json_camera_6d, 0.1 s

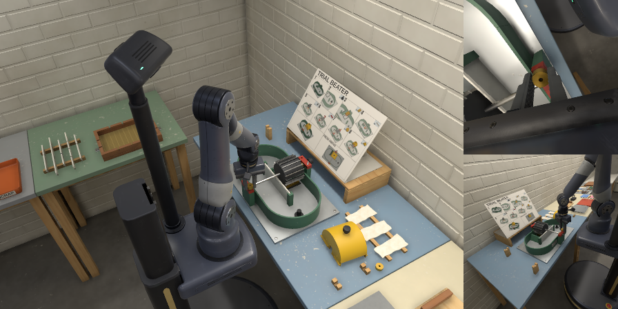R 71 121 1483, 7 74 67, -97 20 -11, 23. Base. Camera 1212, -7 -74 -67
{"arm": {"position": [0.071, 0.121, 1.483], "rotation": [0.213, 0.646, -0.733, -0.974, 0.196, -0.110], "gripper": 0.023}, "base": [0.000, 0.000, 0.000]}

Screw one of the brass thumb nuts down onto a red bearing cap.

{"arm": {"position": [0.070, 0.120, 1.483], "rotation": [-0.052, 0.675, -0.736, -0.996, 0.019, 0.088], "gripper": 0.033}, "base": [0.000, 0.000, 0.000]}
